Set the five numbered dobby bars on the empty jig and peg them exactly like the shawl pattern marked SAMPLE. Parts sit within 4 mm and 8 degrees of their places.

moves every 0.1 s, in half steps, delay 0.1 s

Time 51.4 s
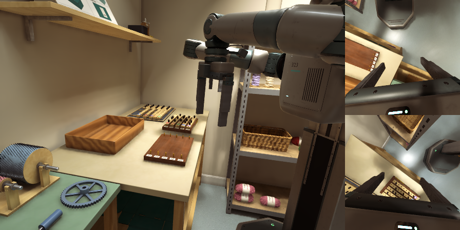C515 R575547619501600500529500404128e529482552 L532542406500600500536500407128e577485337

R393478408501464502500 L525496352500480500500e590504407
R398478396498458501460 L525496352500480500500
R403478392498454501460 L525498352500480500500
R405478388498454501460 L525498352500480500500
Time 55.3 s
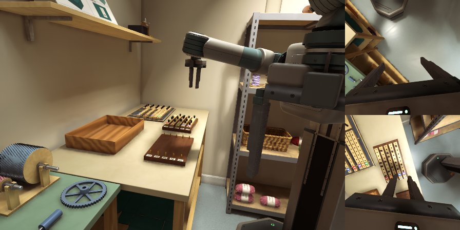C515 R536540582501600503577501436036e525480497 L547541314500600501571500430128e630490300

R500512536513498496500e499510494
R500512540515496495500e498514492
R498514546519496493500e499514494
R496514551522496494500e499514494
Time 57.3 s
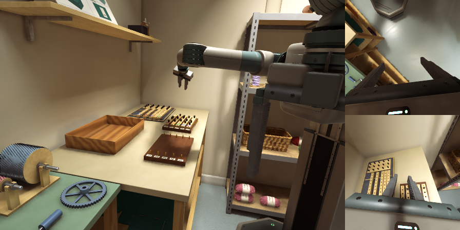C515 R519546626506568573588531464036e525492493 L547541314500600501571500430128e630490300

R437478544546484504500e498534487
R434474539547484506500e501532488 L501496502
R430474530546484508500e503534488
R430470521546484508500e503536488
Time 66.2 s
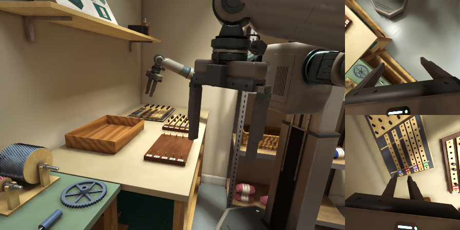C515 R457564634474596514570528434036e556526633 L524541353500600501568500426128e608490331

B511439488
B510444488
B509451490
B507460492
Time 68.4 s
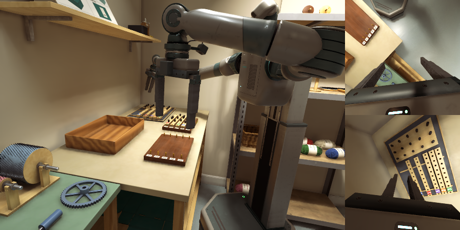C515 R451564678475596514567528431036e549526675 L503541394500600500564500423128e584490371

R520524455485470474500
R521528452485466474500
R524532448488464475500
R524538448491462478500
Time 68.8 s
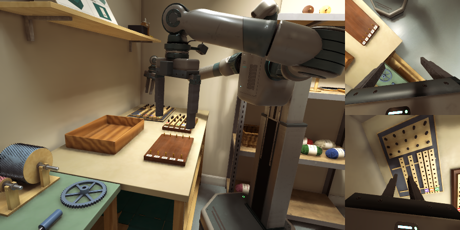C515 R454568671486599504580513441036e544527672 L503541394500600500564500423128e584490371

R524544444495460480500
R523552442498460487500
R521556443501460493500
R518554451503464496500
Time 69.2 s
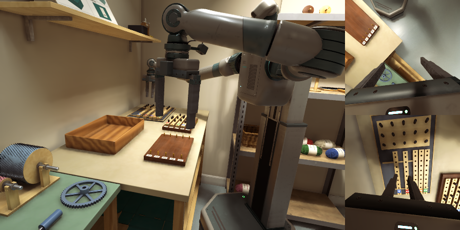C515 R457575663498600499591502459036e541529669 L503541394500600500564500423128e584490371

R516544461503470496500
R510528475502480499500
hold
R505504496500496500500
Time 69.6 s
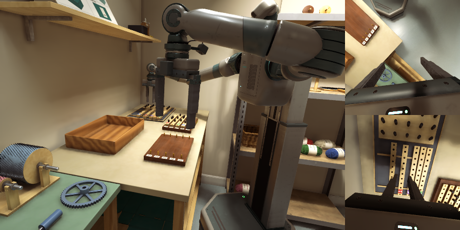C515 R459583656500600500597500476036e542533668 L503541394500600500564500423128e584490371

hold
hold
hold
R501514497
R500530496
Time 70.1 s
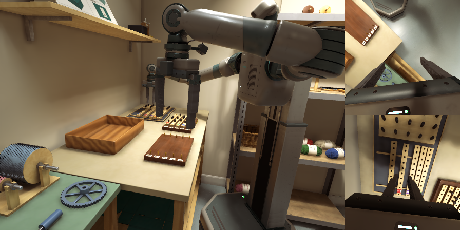C515 R460584655500600500598500478036e543533668 L503541394500600500564500423128e584490371

R499554494
R498570496
R498576496
R501572497
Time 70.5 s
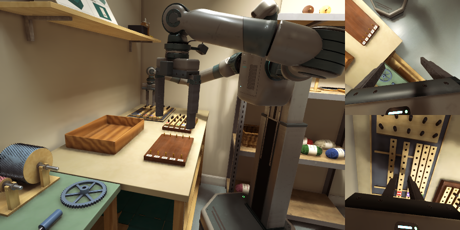C515 R459591655500600500598500478036e543536667 L503541394500600500564500423128e584490371

R504560498
R503546501
R502528499
hold
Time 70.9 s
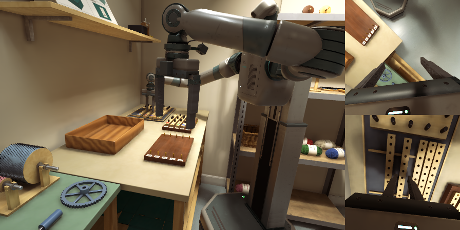C515 R459602654500600500598500478036e544540666 L503541394500600500564500423128e584490371

R502504499
R502500499500500500480
hold
hold
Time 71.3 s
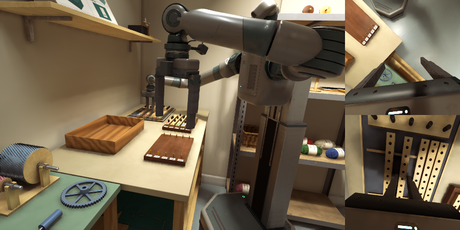C515 R459604654500600500598500478023e544541665 L503541394500600500564500423128e584490371

hold
hold
R503498501500500500490
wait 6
R501476502
R502452499
R503428492
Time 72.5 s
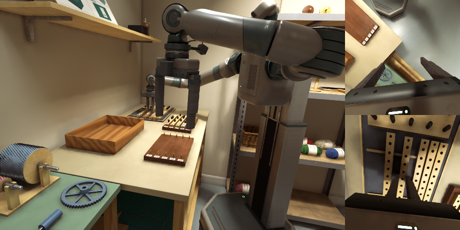C515 R459603654500600500598500478023e544541665 L503541394500600500564500423128e584490371

R506416479
R510422448
R515432417
R520448386e480486490
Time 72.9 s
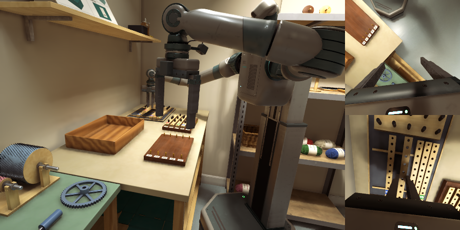C515 R460592652500600500598500478023e543537666 L503541394500600500564500423128e584490371

R523460369e475478490
R524472359e470480484
R527482355e464484476
R528492353e458494465
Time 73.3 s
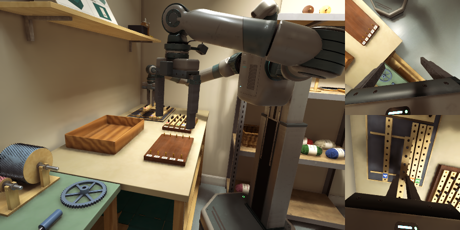C515 R462585633500600501598501478023e540534665 L503541394500600500564500423128e584490371

R527496351e454492460
R525498352e449498451
R525498352e445494447
R525498352e441496440
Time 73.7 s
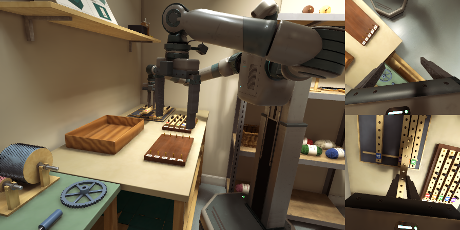C515 R467584609500600501598500478023e533533660 L503541394500600500564500423128e584490371

R525498352e439490434
R526498354e439496425
R526496354e437488422
R526496354e438488414
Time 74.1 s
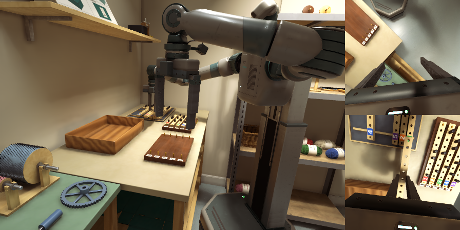C515 R470584586500600501597500478023e524532650 L503541394500600500564500423128e584490371

R525498354e440496405
R525498354e443500397
R526498354e444490394
R526498354e446486390
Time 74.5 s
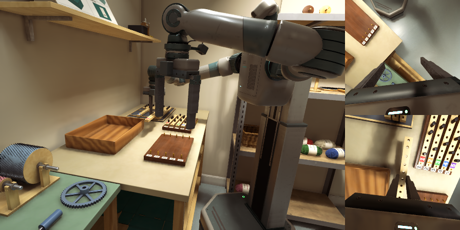C515 R474584562500600500597500478023e515531635 L503541394500600500564500423128e584490371

R525496356
R525498356
R527500355
R525502354
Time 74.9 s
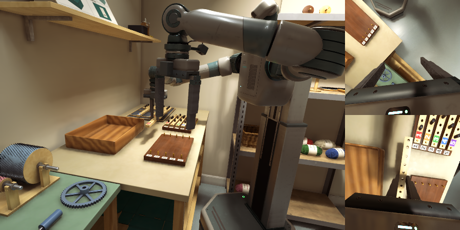C515 R478584539500600501597500478023e507530618 L503541394500600501564500423128e584490371

R525504354
R524506359
R524508368
R521508392498498501500
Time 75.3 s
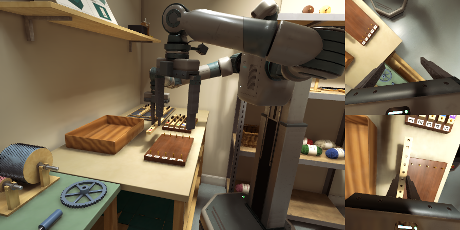C515 R482585515501600501598500478023e503531596 L503541394500600501564500423128e584490371

R516506419
R509504451
hold
hold
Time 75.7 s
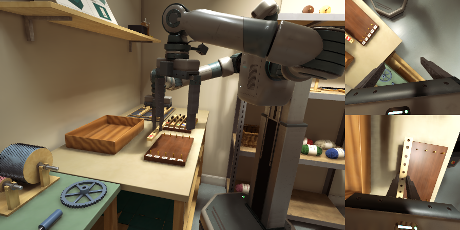C515 R485586500500600500598500479023e504532582 L503541394500600501564500423128e584490371

hold
R503498501
hold
R503500501500500500508
R506518499
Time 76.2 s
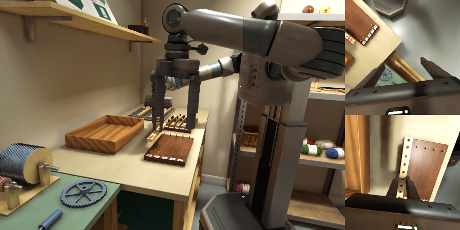C515 R485587499500600500598500479023e504532581 L503541394500600501564500423128e584490371

R510536497
R511550499
R507552501
R504546500
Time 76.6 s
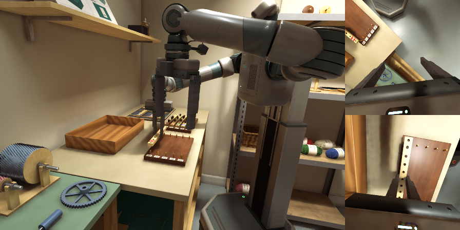C515 R486592498500600500598500479024e505534581 L503541394500600501564500423128e584490371

R503542501
R501536502
R503534501
R501524502
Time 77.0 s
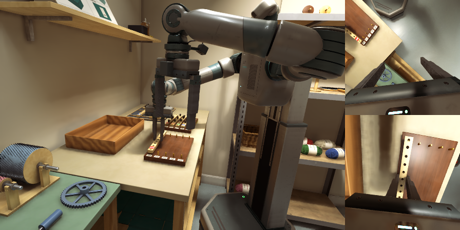C515 R486599498500600500598500479024e506538581 L503541394500600501564500423128e584490371

hold
R502502504501500502508
hold
hold
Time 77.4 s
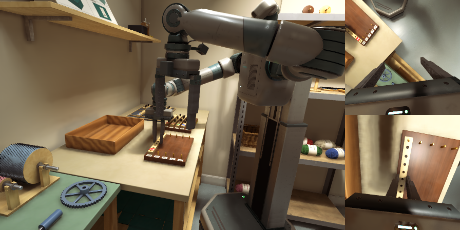C515 R486602498500600500598500479024e507540581 L503541394500600501564500423128e584490371

hold
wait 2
R502500504500502500510
R502500504500502500504
R502488504
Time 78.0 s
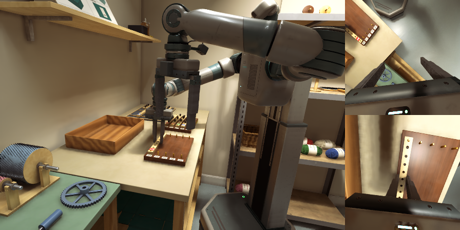C515 R486602498500600500598500478034e507540581 L503541394500600501564500423128e584490371

R501464502500500500500e490476498
R501444515
R500434540
R500438573
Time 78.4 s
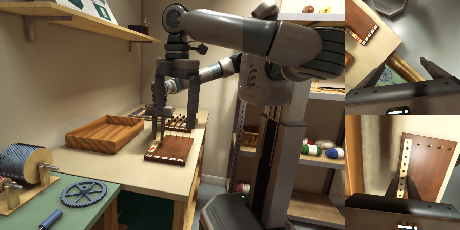C515 R486597499500600500598500478028e506537581 L503541394500600501564500423128e584490371

R496444606
R497454631
R496464642
R497474648500500500503
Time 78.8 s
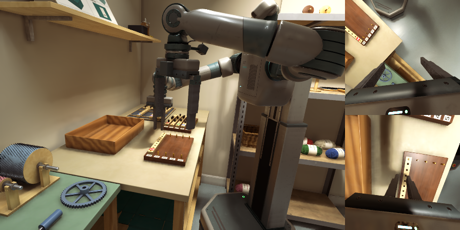C515 R485588515499600500598501478028e504534595 L503541394500600501564500423128e584490371

R498484650
R496492651
R496496651
R496498651
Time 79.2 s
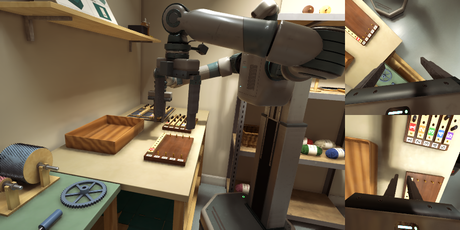C515 R484586539499600500598501478031e508532617 L503541394500600501564500423128e584490371

R496498651
R497498653e557476621
R497498653e562472617
R495498654
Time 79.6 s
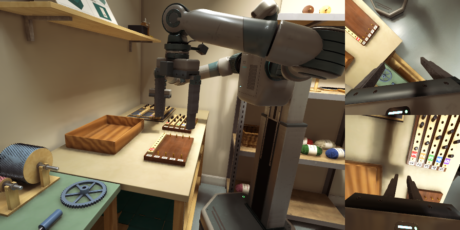C515 R483586563499600500598501478031e516530638 L503541394500600501564500423128e584490371

R496498651
R496498651
R496498651
R496500651502502499500
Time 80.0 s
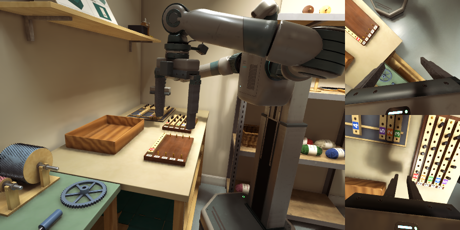C515 R482586587499600500598500478031e527525656 L503541394500600501564500423128e584490371

R496498651
R496500651
R496502651
R496506651
